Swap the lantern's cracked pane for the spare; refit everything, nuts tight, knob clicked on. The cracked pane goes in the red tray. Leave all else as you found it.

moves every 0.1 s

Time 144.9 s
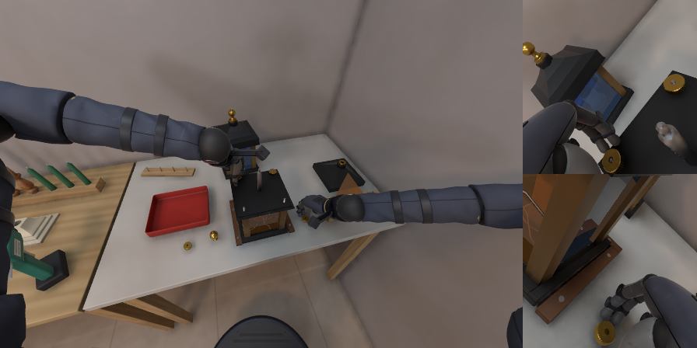C545 R538645337496600500455499589034t515522624i524571625m507572625r490540566l479539559e616557288 L478604350500600499482499402032t515477625i524430626m506430625r490459566l479461559e401525302 E500545

L499499501501541499500
L499500501500535499500e485504491
L500501501499533500500
L500499502500531499500
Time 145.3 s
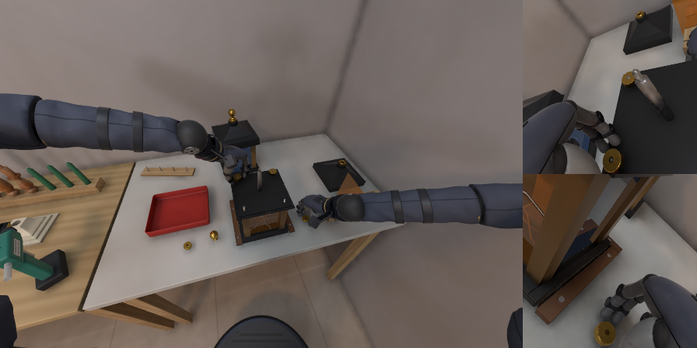C545 R538645337496600500455499589034t515522624i524571625m507572625r490540566l479539559e616557288 L477603350499600500432499427032t515477625i524430626m506430625r490459566l479461559e394527298 E500545

L499499501500530499500e492516501
L499500501500531499500
L500501500500534500500
L500501500500537500500
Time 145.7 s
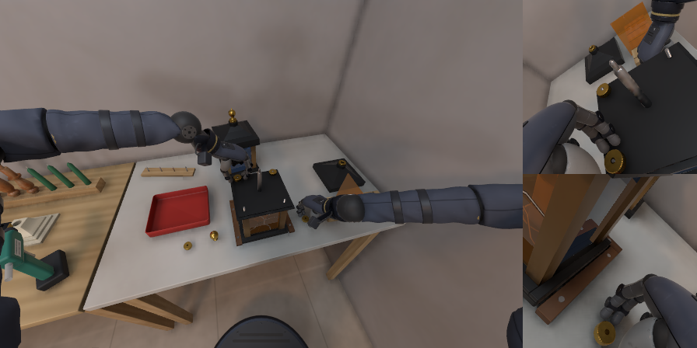C545 R538645337496600500455499589034t515522624i524571625m507572625r490540566l479539559e616557288 L477604350500600500409500458032t515477625i524430626m506430625r490459566l479461559e391538299 E500545

L500500500501541500500e510528513
L500500500501546500500
L500500500500551500500e532518522
L501500500500553500500
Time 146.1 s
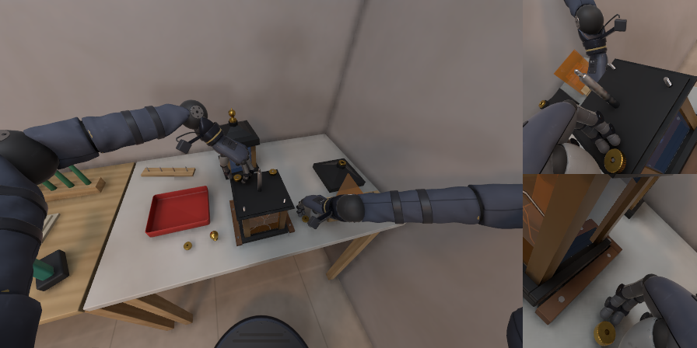C545 R538645337496600500455499589034t515522624i524571625m507572625r490540566l479539559e616557288 L477604350500600500404500529032t515477625i524430626m506430625r490459566l479461559e399548306 E500545

L501500500500553500500e547507523
L501501500500553501500
L500500500501554501500
L500500500501554501500e551497513
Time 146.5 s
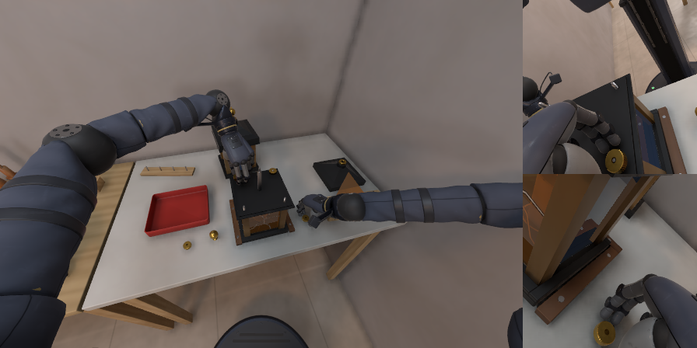C545 R538644337496600500455499589034t515523624i524571625m507572625r490540566l479539559e616557288 L478603350501600500444501583032t515477625i524430626m506430625r490459566l479461559e419550314 E500545

L500500500501553502500t500494500i500507500m500505500
L500499500501553502500e541490505
L500500500501547502500m500505500e532485502
L499499501501527502500t501493498i499504498m500502499
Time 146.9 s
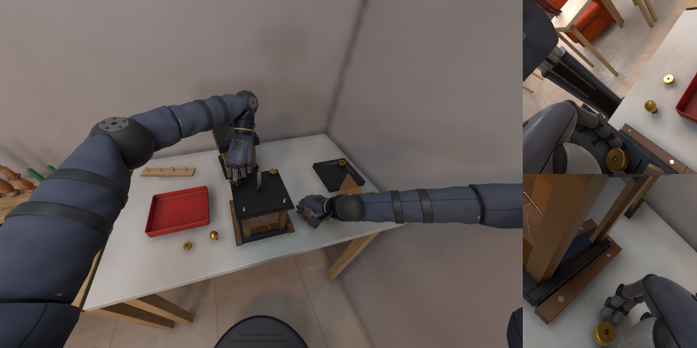C545 R538645337496600500455499589034t515523624i524571625m507572625r490540566l479539559e616557288 L478604350501600499525500597022t515473625i524435626m506435625r490459566l479461559e435547317 E500545

L498500501501509501500t502482494i498509496m500506497r500500498l500500498
L498500501t502475491i498513495m500509496r500500497
L499499500500500501500t503473489i498515495m500510496l501500497
Lt504468485i498518493m499513494r500500497
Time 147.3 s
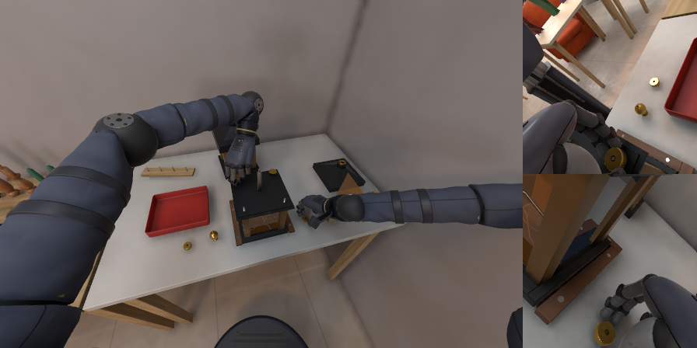C545 R538645337496600500455499589034t515523624i524571625m507572625r490540566l479539559e616557288 L478604350501600499533500594017t514469624i524436625m506438624r490459563l479460557e437546317 E500545

Lt504469487i497518494m499512495r500500497l501499498
Rt501499500 L499499499501494500500t504471488l500500498
L499499499501474500500t504474490i497516495m500510496r499500497l500500498e486499499
L499500500500456500500t503479493i498512496m500507497l500500498
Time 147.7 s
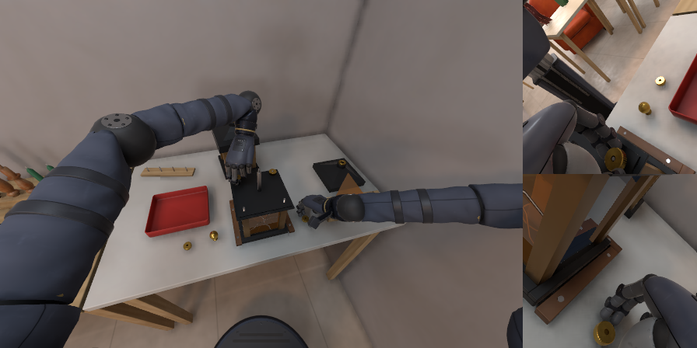C545 R538645337496600500455499589034t515522624i524571625m507572625r490540566l479539559e616557288 L477604350500600500517500598017t514469624i524437625m506438624r490459560l479460554e434546317 E500545

L499500500500448500500t503487497i499507498m500503499r500499497l500499498
L499500499500447500500t502491498i499506499m500502500r500499497l500499498e455500492
Rt500501500 L500500499500447499500t503493498i499505499m500501500l500499498
L500500500500446499500t503494499i499504499m501500500r500499499e449495484
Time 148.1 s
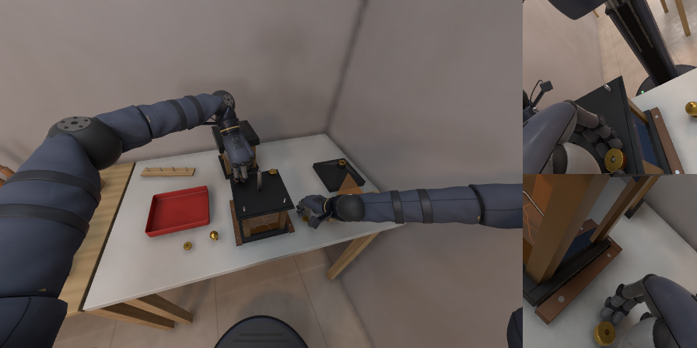C545 R538645337496600500455499589034t515522624i524571625m507572625r490540566l479539559e616557288 L477603350500600500445499583019t513471624i524437626m506437624r490459557l478459552e418547314 E500545

L500500500500446499500t503495499i499503499
L500500499500446500500t503493499i499504499r500499501l500500501e453489477
L500500499500447499500t503490498i499506498m499503499r499499500e459484476
L500500499500448499500t503488497i499507498l500499500
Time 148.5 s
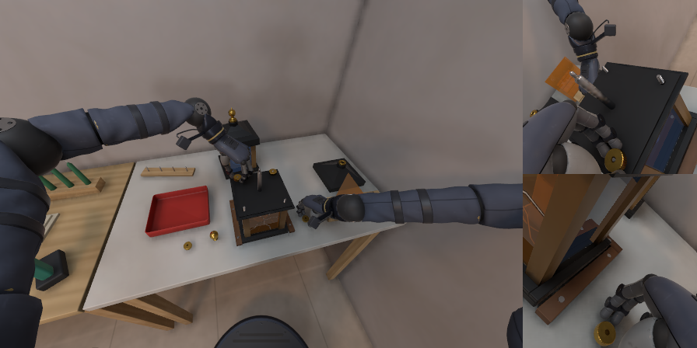C545 R538645337496600500455499589034t516523624i524571625m507572625r490540566l479539559e616557288 L477604350499600500402499520019t514471624i524437626m506437624r490458557l478459552e399542305 E500545

L500500499501453499500t503489497i499506498e479470479
L500500499501457499500t503490497
L501500499500464499500
L502500499500472500500t503490497i499507498m500503499e513459492
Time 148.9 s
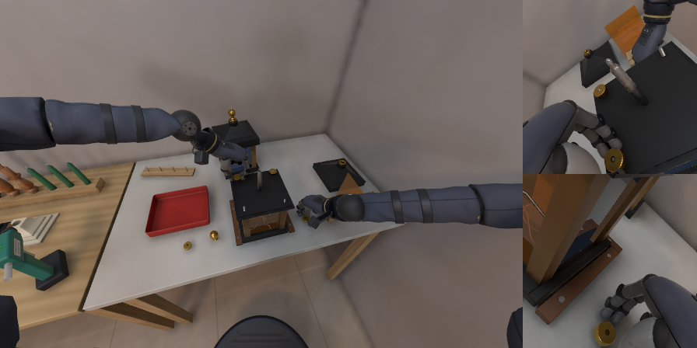C545 R538645337496600500455499589034t516523624i524571625m507572625r490540566l479539559e616557288 L477603350500600500409500459019t514471624i524437625m506437624r489457557l478458552e394528298 E500545

L501500499500478500500t504486496i499508498m500504498
L501500499501480500500t504483496i499509498m500505498e530455494
L501500499501480500500t505482495m500506498r500499499e539453493
L501500499500480501500t505483495m500505498l500500499e537462493
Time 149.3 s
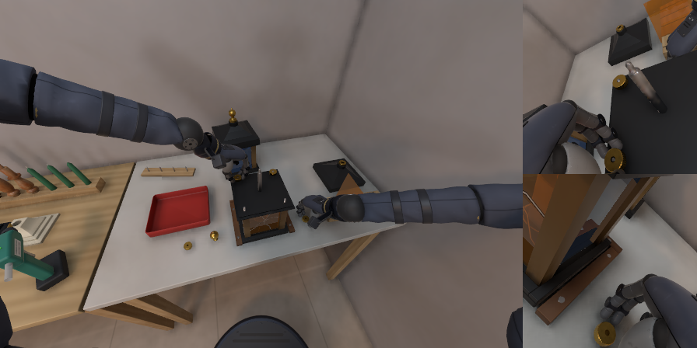C545 R538645337496600500455499589034t516523624i524571625m507572625r490540566l479539559e616557288 L477604350501600500426501433018t514470624i524438626m506438624r490457556l478458552e406511296 E500545

L501500499499480501500t504486496i498507497m500504498e522481496
L501500499500481500500t504490497i498505498m500502499e505497500
L501500499500481500500t504492498i499504498e494508504
L501500499500481500500t504491498i499505499e491514507
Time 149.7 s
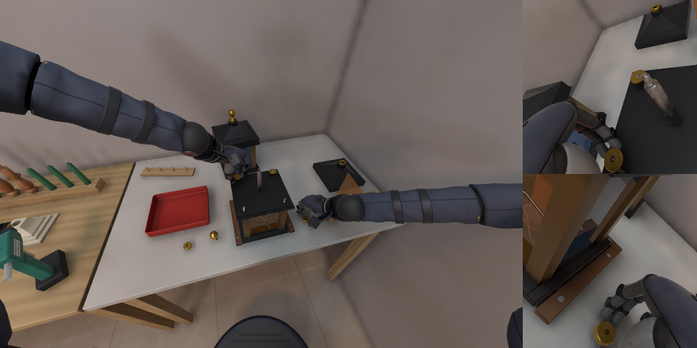C545 R538645337496600500455499589034t516523624i524571625m507572625r490540566l479539559e616557288 L477603350500600499448500414018t514470624i524437625m506437624r490457556l478458551e409507295 E500545

L502500500501479500500t504486496i499509498m500505498e492517508
L502500500501468501500t504482494i498511497m500507497e495525514
L502500500500456501500t504483495i498510497e506528520
L501500500500449500500t505485495i498508497m500505498
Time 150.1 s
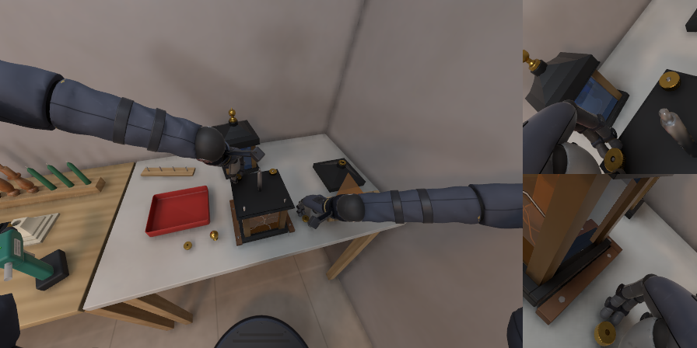C545 R538645337496600500455499589034t516523624i524571625m507572625r490540566l479539559e616557288 L477603350500600500483500401017t514470624i524437625m506438624r490457556l478458551e408517301 E500545

L501500500500447500500t504486496
L502500500500447501500t504487497m500504499e547500516
L502500501500447501500t503485496e544509517
L502500501500447501500t504483495i499509497m500505498e537519517
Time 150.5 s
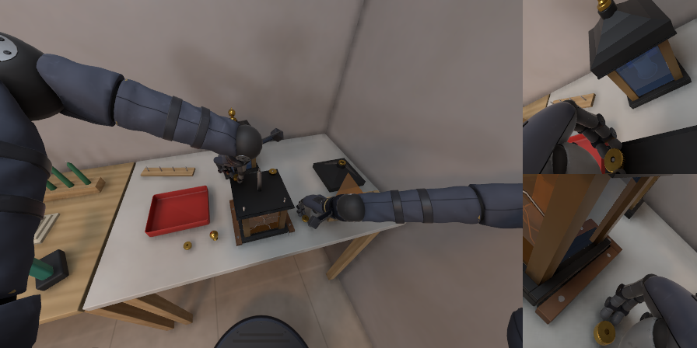C545 R538645337496600500455499589034t516523624i524571625m507572625r490540566l479539559e616557288 L477603350501600500556499417018t515471624i523437625m506438624r490457556l478458551e424519308 E500545

L501500500500446501500t504484495
L501500500500447501500i499508498
L501500501499447500500e530513507
L501500501499447500500
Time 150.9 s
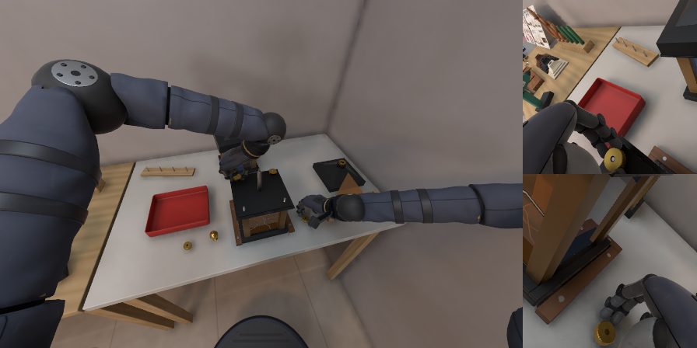C545 R538645337496600500455499589034t516523624i524571625m507572625r490540566l479539559e616557288 L477603350501600500600499490018t514470624i524437625m506438624r490457556l478458551e437526313 E500545

L500500501500449500500t503488497i499507498m500504498
L500500501500466500500t501496499i499503499m500502499
L500499501t500501500i500499500m500499500
L500499500t500502500i500498500m500499500
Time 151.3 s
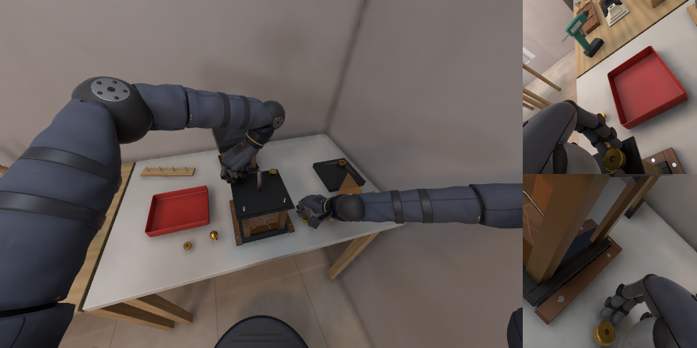C545 R538645337496600500455499589034t516523624i524571625m507572625r490540566l479539559e616557288 L477603350500600500592500539020t513471624i524436626m506436624r490457556l478458551e442532314 E500545

L500499500500500500500t501503500i500497500m500497500
L500500500t501504500i500496500m500496500
Lm500497500
Li500497500r500500503l500500502
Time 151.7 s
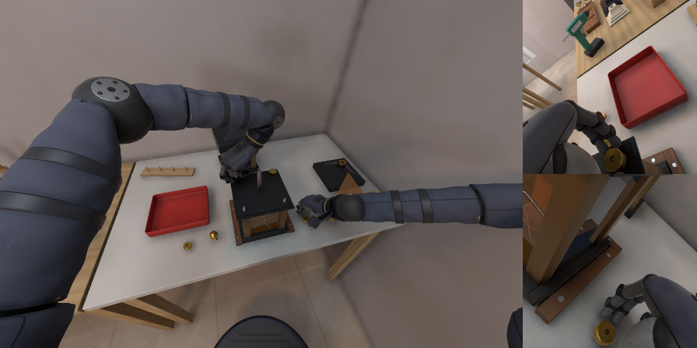C545 R538645337496600500455499589034t516523624i524571625m507572625r490540566l479539559e616557288 L477603350500600500592500539028t514475624i524432626m506432624r490457556l478458551e442532314 E500545

L500500500500502500500m500499501r500502506l501502505
L500500500500520500500m500498501r501504505l501503506e498489497
L500500500500540500500r500502505l501501503
L500499499500551500500r500499503l500500502
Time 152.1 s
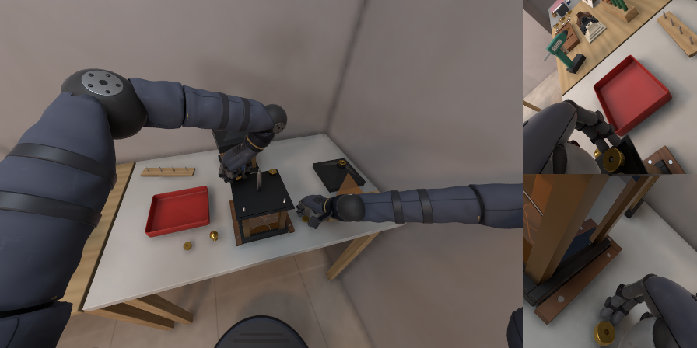C545 R538645337496600500455499589034t516523624i524571625m507572625r490540566l479539559e616557288 L477603350500600500598500520030t514475624i524430626m506431625r490460561l478460556e440528313 E500545

L499499499500553500500r500499503l500500502e477481492
L499499499500553500500r500500502e470487492
L500500500501552500500e461498494
L500500500501552500500r500501501l501500501
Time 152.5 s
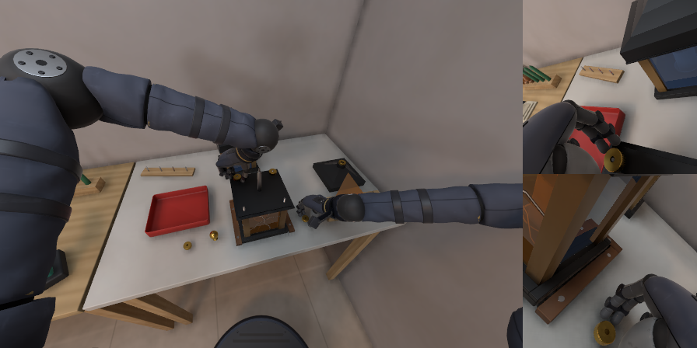C545 R538645337496600500455499589034t516523624i524571625m507572625r490540566l479539559e616557288 L477603350500600500578500438030t514476624i524430626m506430625r490459565l478460558e427523310 E500545

L499500500500553500500r500501501
L500500499500553500500e453497484
L500500500500553499500l500501501
L500500500500553499500e455506481
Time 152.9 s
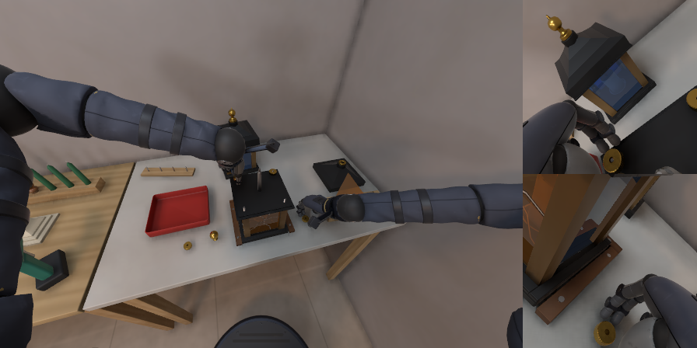C545 R538645337496600500455499589034t516523624i524571625m507572625r490540566l479539559e616557288 L478603350500600500511500401030t514476624i524430626m506430625r490460566l479460559e408524305 E500545

L499500500500552499500
L499500501500545500500
L498500501500538500500e481504489
L499500501500535499500
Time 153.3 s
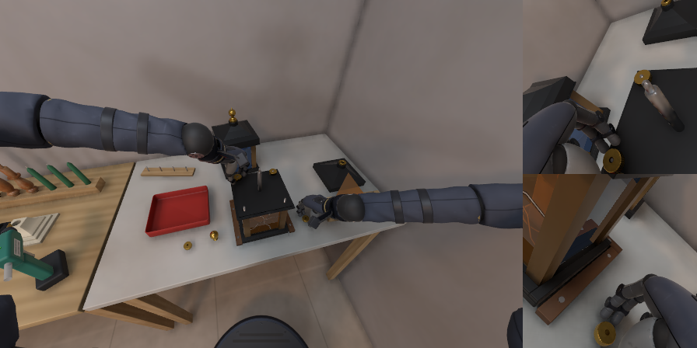C545 R538645337496600500455499589034t516523624i524571625m507572625r490540566l479539559e616557288 L478603350499600500446499416030t514476624i524430626m506430625r490460566l478461560e396526298 E500545

L500499502500533499500
L500500501500532499500e486530501
L499500501500532499500
L498501501500534500500
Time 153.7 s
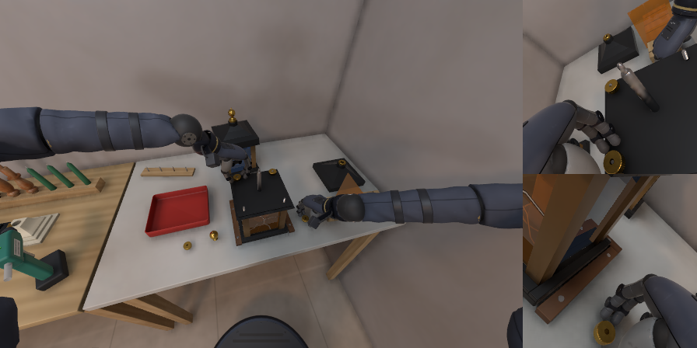C545 R538645337496600500455499589034t516523624i524571625m507572625r490540566l479539559e616557288 L477603350500600500413500450030t514476624i524430626m506430625r490460566l478461560e390536298 E500545

L500500500500538500500
L501500499500541500500
L501500500500546500500
L500501500500551500500e532518522
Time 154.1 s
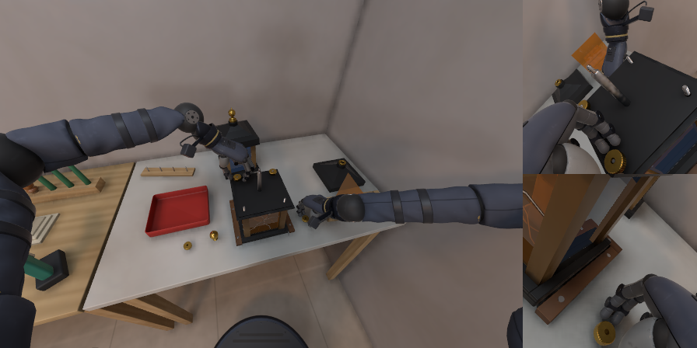C545 R538645337496600500455499589034t516523624i524571625m507572625r490540566l479539559e616557288 L477603350500600500400500507030t514476624i524430626m506430625r490460566l478461560e395548304 E500545

L500501500500554500500
L501499500501554500500
L501499500501553500500e549503521
L500500500501553501500t501498500i500504500m501503500
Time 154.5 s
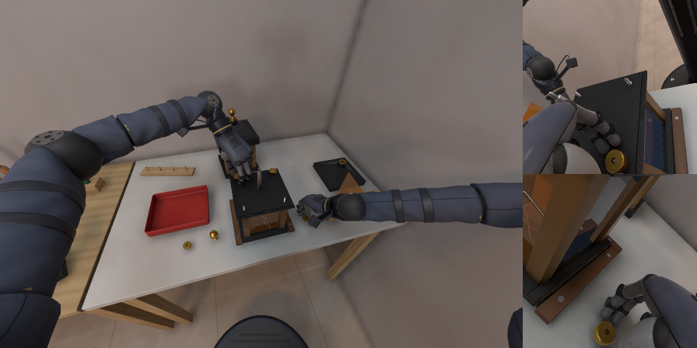C545 R538644337497600500455499589034t516523624i524571625m507572625r490540566l479539559e616557288 L477602350502600500434501575030t514476624i524430626m506430625r490460566l478461560e412552312 E500545

L500501500501554502500t501496500i500506500m501504500e552496514
L500501500500552502500i500506500m500505500
L500499501500534502500t500497500m500504500
Lt500491498i499505499m500504499l501500499
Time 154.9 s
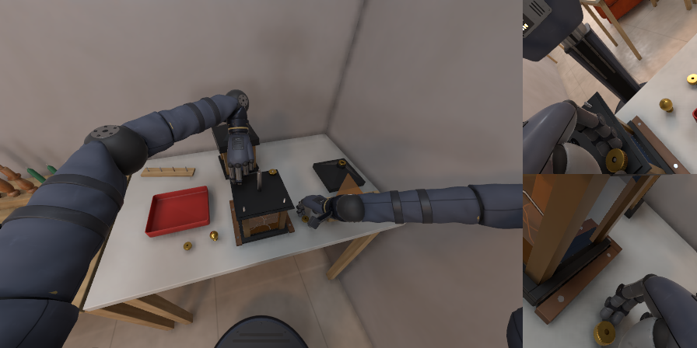C545 R538645337496600500455499589033t516523624i524571625m507572625r490540566l479539559e615557288 L477603350501600499496501600022t516473624i524436626m506435625r490460566l478461560e430552317 E500545

Lt502474491i498513495m499511495r500500498l501499498
L498500500501500501500t505460481i496521491m499517491r500500497l501500497
Lt505465484i497519492m499514493r500500497l501500497
L499499500500498501500t505467486i497519493m500513495r500500497l500500497
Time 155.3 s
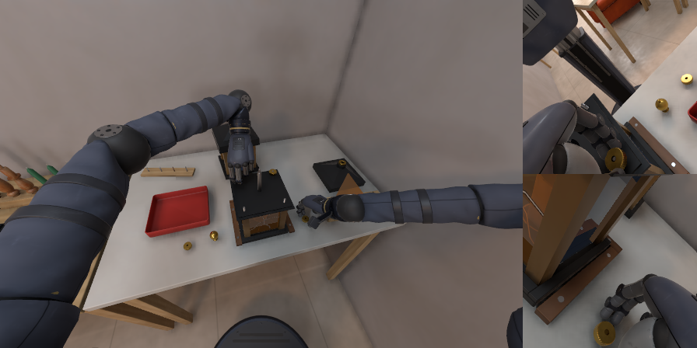C545 R538645337496600500455499589033t516523624i524571625m507572625r490540566l479539559e616557288 L478603350501600500498500600016t514469623i523437625m506439623r490460563l479461557e431552317 E500545

Rt499499500 L499499500500481500500t505471489i498517495m500510496r500500497e485498497
L499500499501460500500t505476491i498514495m500508497r500500497l500500498
L499500499501449500500t504483495i499511497m500505498r500500497l500499498
L499500499500447500500t504488497i499508498m500502499l501499498e449502485
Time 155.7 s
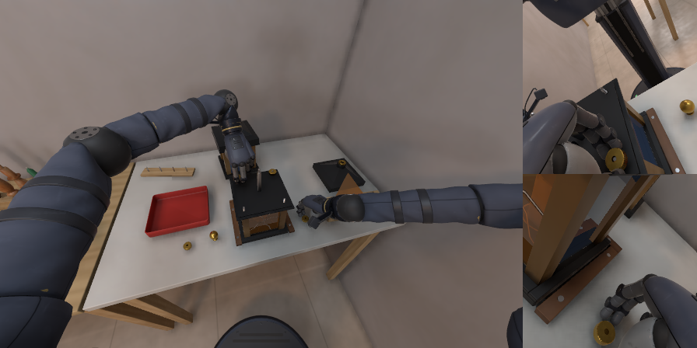C545 R538645337496600500455499589034t515522624i524571625m507572625r490540566l479539559e616557288 L478603350500600501452499588017t514470624i524437625m506439624r490460560l479460554e419552315 E500545

L499500499500446499500t504491498i499506498m500501500r500499497l500499498e448497482
L499500499500446499500t504494498i499505498m499500500l500499498
L499500499500446499500t504495499i499504499m500499500e454491476
L499500499500447499500t504495499r499498500l500499500
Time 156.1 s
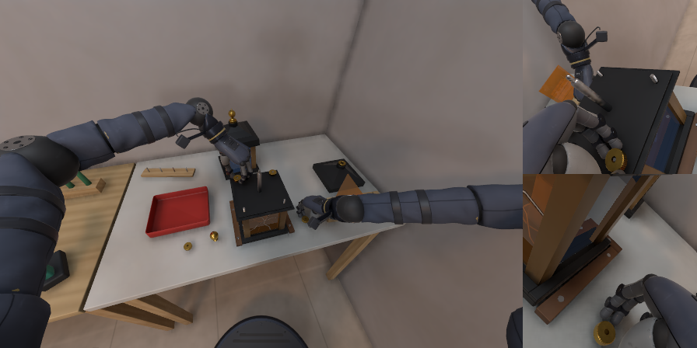C545 R538645337496600500455499589034t515522624i524571625m507572625r490540566l479539559e616557288 L477604350500600500404500529019t514471624i524437625m506438624r490460557l478459551e399550306 E500545

L500500499500451499500t504491498i499506498m500502499l500500501e470479478
Rt501501500 L501500498500455499500t504486496i498510497m500505498e481469482
L501500498500459500500t504483495i498511497m500507498
L501500498500464500500t505481494i498511496r500499499l500500499
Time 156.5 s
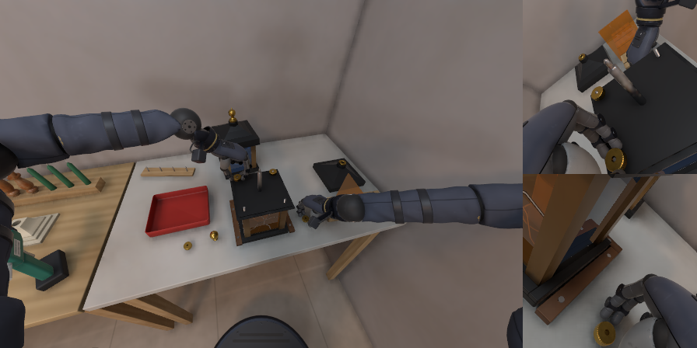C545 R538645337496600500455499589034t515522624i524571625m507572625r490540566l479539559e616557288 L477603350500600500405500469018t514471624i524437625m506438624r490458557l478459552e391539299 E500545

L501500498501467499500e505466493
L501500498501468500500t505483495m500504498l500499499e508474497
L502500498500467501500t505484495i498510497e505494502
L502501498500465500500t505485496i498510497e503513507
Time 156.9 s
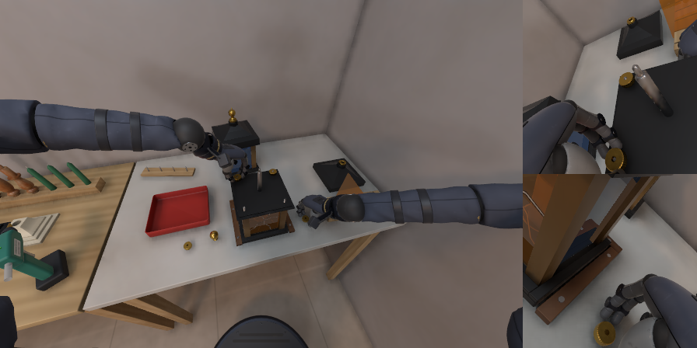C545 R538645337496600500455499589034t515522624i524571625m507572625r490540566l479539559e616557288 L477603350500600500435499424018t514470624i524437625m506439624r490457556l478458551e393530298 E500545

L502500499500463500500m500504499r500500499e505521511
L502500499500456500500t506484496
L502500499500450500500
L503500499501447501500t505485496
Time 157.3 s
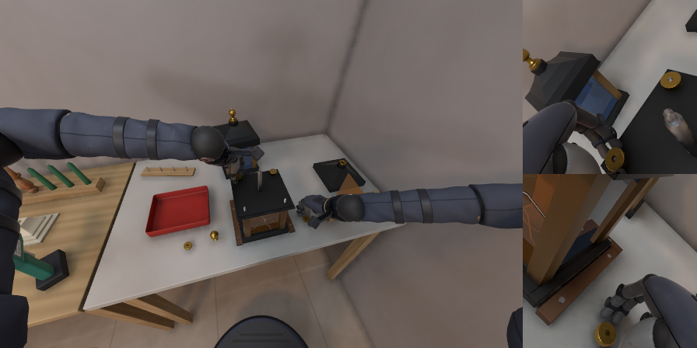C545 R538645337497600500455499589034t515523624i524571625m507572625r490540566l479539559e616557288 L477603350501600499492499400018t515470624i524437625m506439624r490457556l478458551e399535304 E500545

L503500500501446501500t505487497i498508498m500503499e546494522
L503500500500446501500t505489497m500502499e550491519
L503500500500447501500t505490497i499507498m500501499
L502501501500447501500t504491498i499506498m500501500e547500513
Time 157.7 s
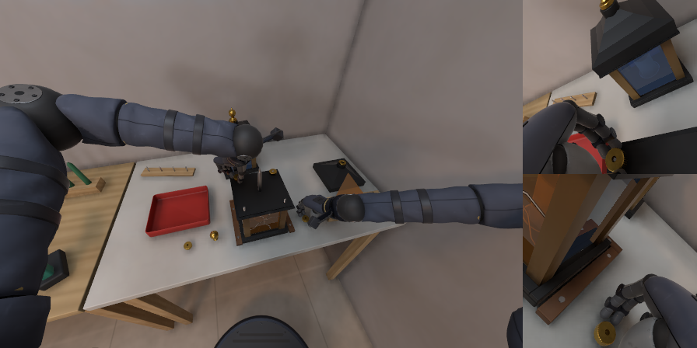C545 R538645337497600500455499589034t515523624i524571625m507572625r490540566l479539559e616557288 L477603350501600500565499424019t515471624i523436626m506438624r490457556l478458551e418533312 E500545

L502501501500446501500t504492498m500501500e545497509
L502500501500446501500t504489497i499508497m500502499e541498506
L501500501500447501500t504487497i499509498m500503499e536500504
L501501501500447500500t504486496i499510497m500504499e533496501
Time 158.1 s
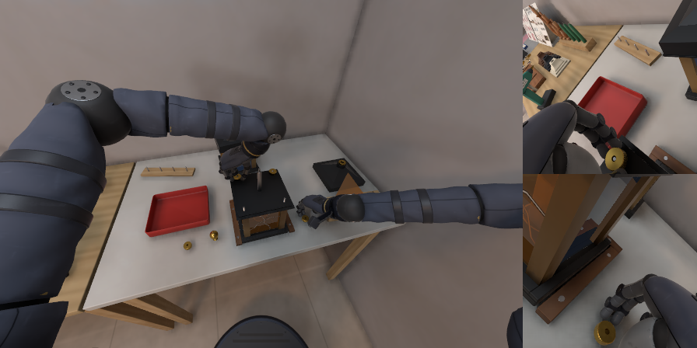C545 R538645337496600500455499589034t515523624i524571625m507572625r490540566l479539559e616557288 L477603350500600500600500492018t516471624i524436625m506438624r490457556l478458551e434533315 E500545

L501500502500450500500t504482494i498512496m500505498e528497500
L500500502500468500500t504484495
L500500502500488500500t503486496i498510497m500504499
Lt503487496m500503499
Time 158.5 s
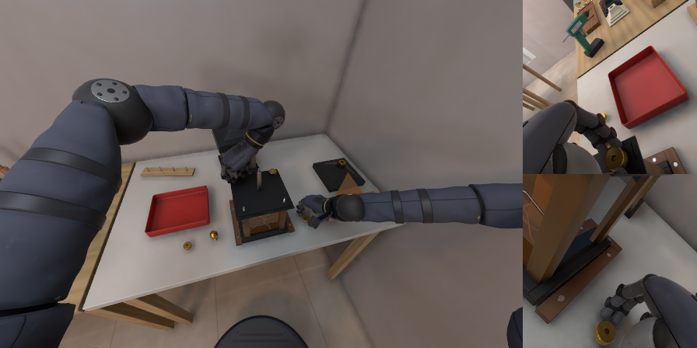C545 R538645337496600500455499589034t515523624i524571625m507572625r490540566l479539559e616557288 L477603350500600500592500539018t516470624i524436625m506439624r490457556l478458551e441532315 E500545

hold
Lt503489497i499510497m500503499
L500498501
L499496501m500502499
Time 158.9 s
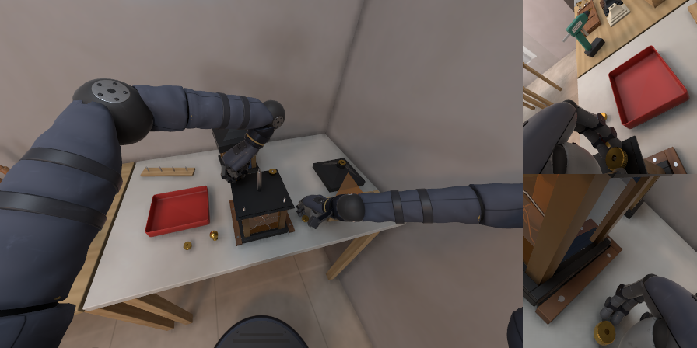C545 R538645337496600500455499589034t515523624i524571625m507572625r490540566l479539559e616557288 L477603350501600500592500539018t516470624i524436626m506438625r490457556l478458551e441532315 E500545

Lt502490497
Li498509497
hold
Lt503488497i498510497m500503499
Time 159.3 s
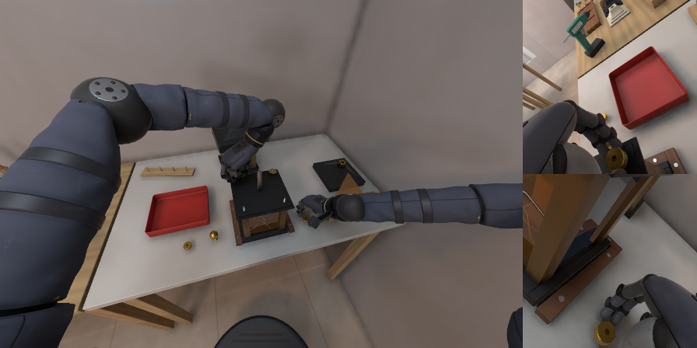C545 R538645337496600500455499589034t515523624i524571625m507572625r490540566l479539559e616557288 L477602350501600500592500539018t515471624i524436625m506438624r490457556l478458551e441532314 E500545

L500498501t503484495i498511496m500505498
L500490501t504483495i498512496e504489497
L500481501500501500500e505480494
L498479503501507500500e502479493
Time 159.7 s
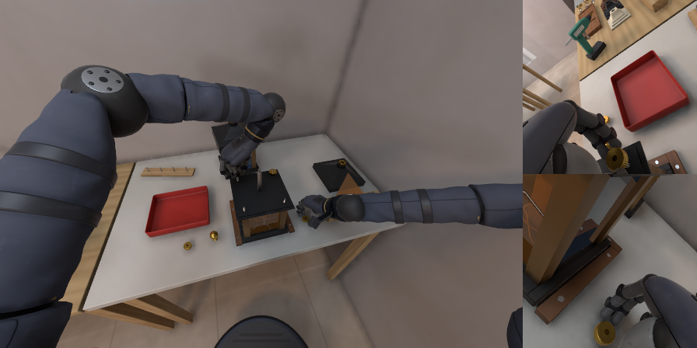C545 R538645337496600500455499589034t515523624i524571625m507572625r490540566l479539559e616557288 L477598350501600500592500538018t516470624i524437625m506439624r490457556l478458551e442528313 E500545

L496484504500515500500t502486496i499510497m500502499
L492492506500525501500t501489497i499509498m500501500
L490498509500534500500
L489502510500539500500
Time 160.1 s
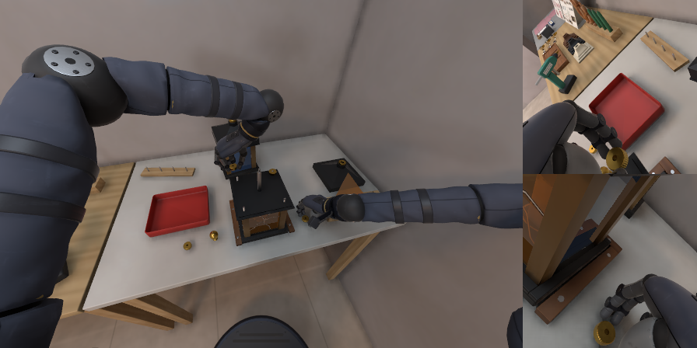C545 R538645337496600500455499589034t515523624i524571625m507572625r490540566l479539559e616557288 L474594354501600500600499497018t516471624i524436626m506438625r490457556l478458551e438522311 E500545

R500497500 L489502510500540500500t502488497i498510497
R500485500 L490501510501540500500
R499472500500501500500 L490501511501539500500t501489497i498508497
R496462502500507500500 L489500510500539500500t501491498
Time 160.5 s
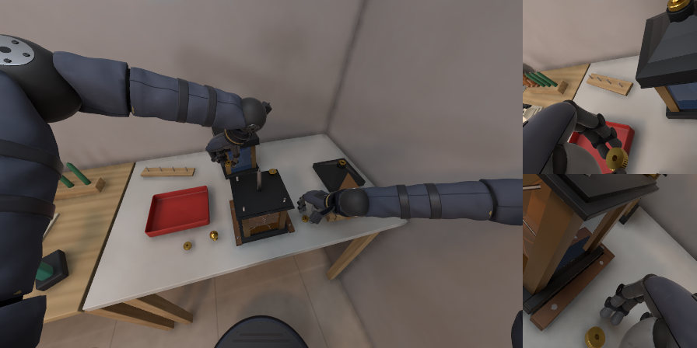C545 R538637337496600500456498590034t515523624i524571625m507572625r490540566l479539559e617554287 L469595358500600500582500442018t516470624i524436626m506438625r490457556l478458551e425519308 E500545

R493458503500514500500e496481503 L489501510500540500500t501492498i499507498m500501500
R490453505500522499500e488479511 L489502510500539500500t502490497i499509497m500501499
R487450508500528499500e481476518 L489505510500538500500t502488497i499510497m500502499e461505487
R486451509499532499500e473474523 L489511510501537499500e463510488
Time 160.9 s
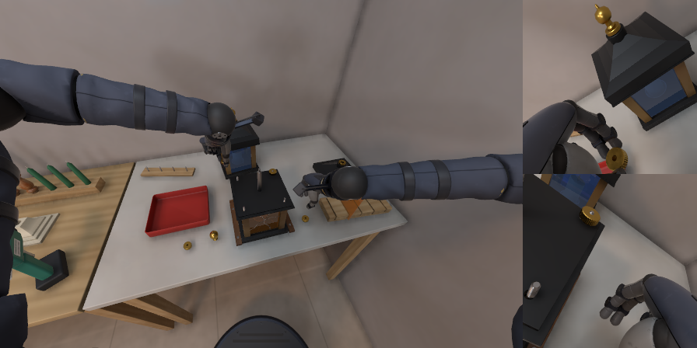C545 R533617340497600501489498599034t515523624i524571625m507572625r490540566l479539559e613545291 L465597363500600500537500407018t516470624i525436625m506438624r490457556l478458551e409520303 E500545

R485454509499533499500e467473526 L489518510501536499500t502486496i498511497m500504499e465515489
R485462509500534499500e462477527 L490528509500535500500e470522492
R485470509500534499500e457482527 L491537509500533500500m500503499
R485478510499535499500e454486526 L491546509500531499500t502488497i498509497m500502499
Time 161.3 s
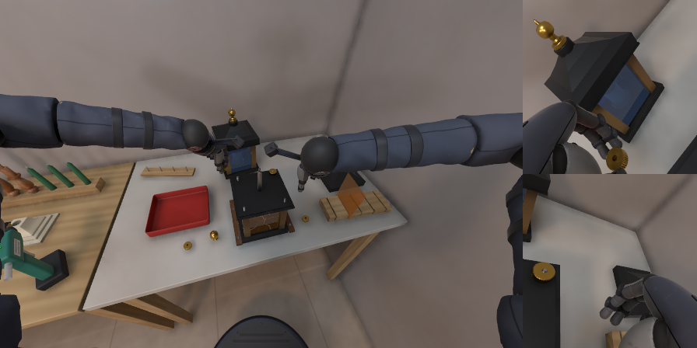C545 R528602344498600502538499592034t515523624i524571625m507572625r490540566l479539559e598536301 L461609366499600500487500401018t516470624i524437626m506439625r490457556l478458551e397529300 E500545

R485483511499536499500e453489524 L491553508500529499500t502490497i498508497m500501499e482543501
R484489511499537499500e452494521 L491557508500529499500t501491498i498507498e485547503
R484492510499536499500e451492517 L491557508500528499500i498508498m500501500
R484495509499536499500e449484511 L493549507500524499500t502488497i498510497m500503499e500533506
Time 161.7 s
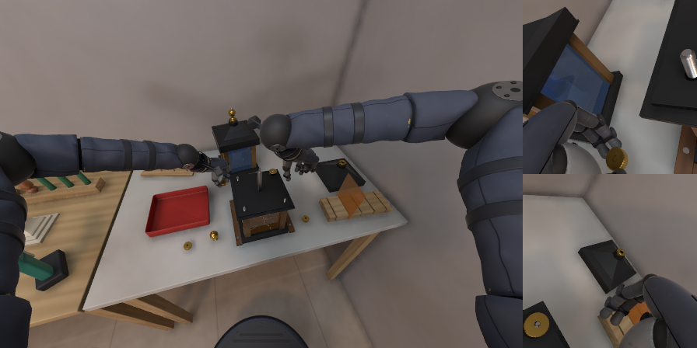C545 R521597348500600501580499560034t515523624i524571625m507572625r490540566l479539559e579532310 L458633369500600500447500415018t515471624i524436626m506438625r490457556l478458551e393545301 E500545

R485497510500537500500e450485508 L495538505501518500500t502486496i498511497e501531503
R485498510500537500500e454497508 L497521503501510500500t502488497i499510497e500519501
R485500510500537500500e456501506 Lt502489497i499509497m500502499
R486501510500537500500e455500503 Lt502490498i499508498m500501500
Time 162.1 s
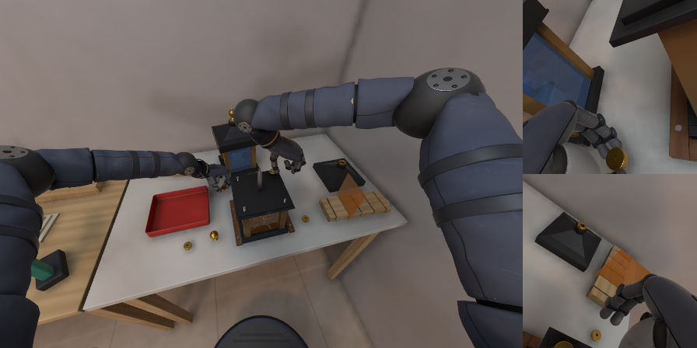C545 R515597352501600501600499509034t515523624i524571625m507572625r490540566l479539559e559529313 L457640371500600500437500422018t515471624i524436626m506439624r490457556l478458551e393553302 E500545

R485500510500537500500e458505502 Lt501494498i499506498m500499500
R485500510500537500500e465521505 Li499507498
R486502510500536500500e467525504 Lt501495499i499506498r500500501
R489505509500531501500e469516500 Lt501493499i499507498m500501500l501501501
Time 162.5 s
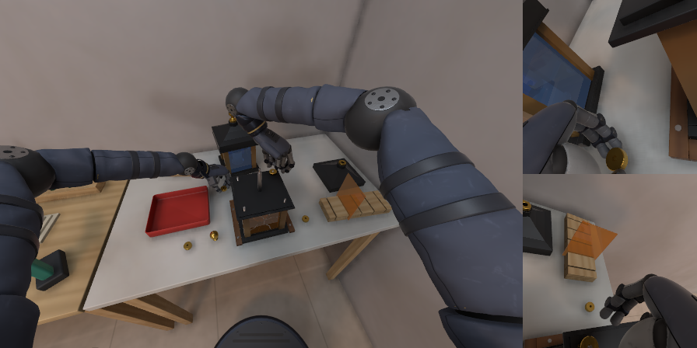C545 R508597356501600500590499456034t515523624i524571625m507572625r490540566l479539559e542535314 L457640371500600500437500422019t515471624i524436625m506437624r490457556l478458551e393553302 E500545

R491504507500524501500e472507496 Lt502488497i498509497m500503499
R494502504500513500500e482504496 Lt502485496i498510497m500504499l501500500
Re493502498 Li498511497m500504499r500500499
Lt502487496i498510497m500503499
